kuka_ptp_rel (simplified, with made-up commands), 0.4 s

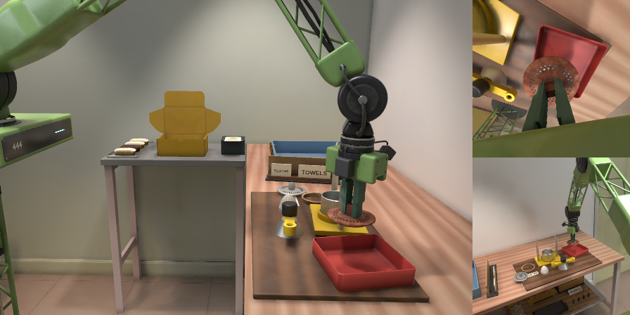R joints 12 57 88 1 35 -53, 943 -190 936, 0 1 -100, 64 -77 -1, 14. Torso joints 816. Base. Camera 734 -918 1237, -4 97 -24, 100 4 0

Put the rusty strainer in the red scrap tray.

PTP_REL {A1 1.02, A2 5.25, A3 -3.50, A4 0.06, A5 -1.75, A6 -1.07}
GRIP(0.0)
